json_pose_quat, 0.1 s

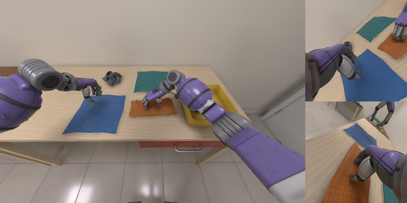R 550 2 821, 0 4 -100, -6 100 4, 41, tips 14 19 124, 21 75 125, 4 75 125, -13 75 122. L 520 279 934, 1 0 -100, -99 17 -1, 34, tips 15 -22 124, 21 -71 125, 4 -72 125, -12 -72 122. Base. Head 0 48. Camera 172 0 1291, 67 0 -74, 0 -100 0
{"right": {"position": [0.550, 0.002, 0.821], "rotation": [0.001, -0.031, 0.999, 0.020], "gripper": 0.041, "thumb": [0.014, 0.019, 0.124], "index": [0.021, 0.075, 0.125], "middle": [0.004, 0.075, 0.125], "ring": [-0.013, 0.075, 0.122]}, "left": {"position": [0.520, 0.279, 0.934], "rotation": [0.002, -0.645, 0.764, -0.002], "gripper": 0.034, "thumb": [0.015, -0.022, 0.124], "index": [0.021, -0.071, 0.125], "middle": [0.004, -0.072, 0.125], "ring": [-0.012, -0.072, 0.122]}, "base": [0.000, 0.000, 0.000], "head": [0.002, 0.837]}

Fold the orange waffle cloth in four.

{"right": {"position": [0.550, 0.002, 0.817], "thumb": [0.015, 0.019, 0.124], "index": [0.021, 0.074, 0.125], "middle": [0.004, 0.074, 0.125], "ring": [-0.013, 0.076, 0.122]}, "left": {"ring": [-0.012, -0.071, 0.122]}}
